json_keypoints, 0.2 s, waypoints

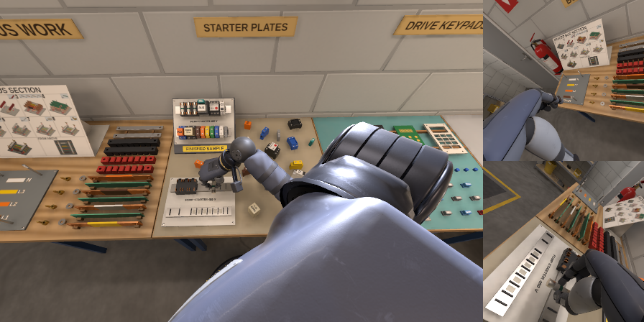R 384 -184 94, 0 0 -100, 67 74 0, 1, tips 15 36 124, 16 59 125, 7 45 63, -10 43 56, -22 42 51. L 494 358 431, 0 0 -100, -100 0 0, 96, tips 15 12 123, 21 -106 124, 4 -106 125, -13 -107 122, -28 -104 102. Base. Head -44 57. Camera 100 -49 728, 39 -37 -84, -69 -72 0
{"right": {"points": [384.6, -183.7, 214.3, 377.2, -191.3, 94.3, 391.3, -175.9, 94.3], "thumb": [15.1, 36.1, 124.3], "index": [16.3, 59.1, 125.2], "middle": [6.6, 44.8, 63.0], "ring": [-10.4, 42.9, 55.6], "little": [-22.0, 41.9, 50.7]}, "left": {"points": [494.6, 358.3, 551.0, 436.5, 358.2, 431.0, 552.5, 358.3, 430.9], "thumb": [15.0, 12.0, 123.1], "index": [21.1, -105.6, 124.2], "middle": [4.0, -106.2, 125.3], "ring": [-12.6, -106.9, 121.5], "little": [-28.1, -104.4, 102.2]}, "base": [0.0, 0.0, 0.000], "head": [-0.768, 1.003]}

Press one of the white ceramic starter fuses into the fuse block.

{"right": {"points": [427.3, -153.3, 214.2, 420.3, -161.1, 94.3, 433.8, -146.3, 94.2], "thumb": [17.0, 53.0, 118.6], "index": [18.6, 43.2, 119.4], "middle": [6.6, 44.8, 62.9], "ring": [-10.6, 43.2, 55.4], "little": [-21.6, 41.9, 50.6]}, "left": {"points": [494.7, 358.9, 550.7, 436.5, 358.7, 430.7, 552.5, 358.9, 430.6]}, "base": [0.1, 0.0, 0.000], "head": [-0.764, 1.003]}
